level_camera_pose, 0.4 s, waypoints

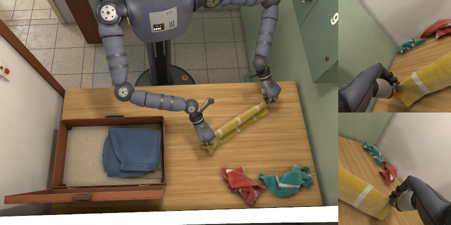R 173 1282 333, 14 97 -21, 53 -25 -81, 0, tips 16 39 125, 22 50 125, 5 51 126, -13 47 121, -28 49 109. L 491 1282 544, 14 97 -22, -53 26 81, 0, tips 16 -40 125, 22 -54 126, 3 -49 126, -12 -46 122, -28 -49 109. Base. Camera 1402, -2 94 35, 100 2 0
R543820333514597479553475419000t500500500i500500500m500500500r500500500l500500500 L623821386514597478447526581000t500500500i500500500m500500500r500500500l500500500 B500500500

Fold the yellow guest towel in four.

R539824339515596477553472420000t506546472i496473485m500487493 L619824392515596477447528580000t506454471i497527486m502514492
